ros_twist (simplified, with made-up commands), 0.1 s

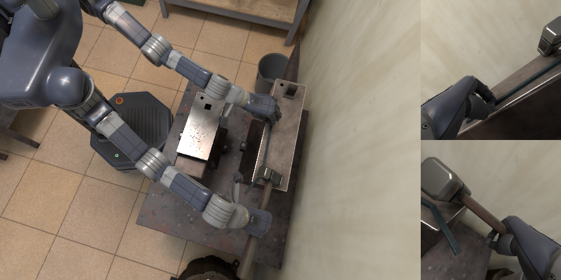R 604 -595 801, 10 3 -99, 94 -34 9, 0, tips 8 49 123, 21 48 121, 6 46 71, -9 36 63, -21 38 64. L 687 -278 845, 46 -16 -87, -82 29 -49, 0, tips 14 -47 121, 21 -54 125, 4 -57 125, -13 -52 121, -28 -52 110. Camera 447 -604 1646, 3 32 -95, 100 -8 0

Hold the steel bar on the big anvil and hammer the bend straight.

right_twist: {linear: {x: 0.000, y: 0.000, z: 0.000}, angular: {x: 0.00, y: 0.00, z: 0.00}}
right_gripper: {position: 0.000}
right_thumb: {thumb_x: 0.000, thumb_y: 0.000, thumb_z: 0.000}
right_index: {index_x: 0.000, index_y: 0.000, index_z: 0.000}
right_middle: {middle_x: -0.002, middle_y: 0.009, middle_z: -0.006}
right_ring: {ring_x: 0.000, ring_y: 0.000, ring_z: 0.000}
right_little: {little_x: 0.000, little_y: 0.000, little_z: 0.000}
left_twist: {linear: {x: 0.000, y: 0.000, z: 0.000}, angular: {x: 0.00, y: 0.00, z: 0.00}}
left_gripper: {position: 0.000}
left_thumb: {thumb_x: 0.000, thumb_y: -0.012, thumb_z: -0.010}
left_index: {index_x: -0.007, index_y: 0.019, index_z: -0.009}
left_middle: {middle_x: 0.000, middle_y: 0.000, middle_z: 0.000}
left_ring: {ring_x: 0.000, ring_y: 0.000, ring_z: 0.000}
left_little: {little_x: 0.000, little_y: 0.000, little_z: 0.000}
